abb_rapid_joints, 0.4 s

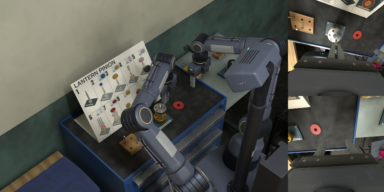R joints 6 11 13 100 -23 73 14, 416 -247 121, 0 0 -100, 0 -100 0, 65. L joints -8 40 53 82 -41 91 74, 412 -20 164, 0 -1 -100, 16 -99 0, 6. Torso joints 535. Base. Camera -466 896 1504, 52 -47 -72, -69 -72 -3
T_ROB_R: MoveAbsJ [5.7,11.1,12.7,99.9,-23.3,73.1,14.4], vmax, fine, tool0;
T_ROB_R: g_MoveTo 65.0;
T_ROB_L: MoveAbsJ [-7.7,40.1,53.0,82.3,-41.1,91.4,73.8], vmax, fine, tool0;
T_ROB_L: g_MoveTo 5.7;
Set_torso [535.1];
Set_base [0.0,0.0,0.0];

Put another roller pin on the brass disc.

T_ROB_R: MoveAbsJ [5.7,11.0,12.7,99.8,-23.3,73.2,14.3], vmax, fine, tool0;
T_ROB_L: MoveAbsJ [-5.8,42.0,51.9,87.8,-43.1,85.5,75.5], vmax, fine, tool0;
T_ROB_L: g_MoveTo 0.0;
Set_base [0.1,0.2,0.0];
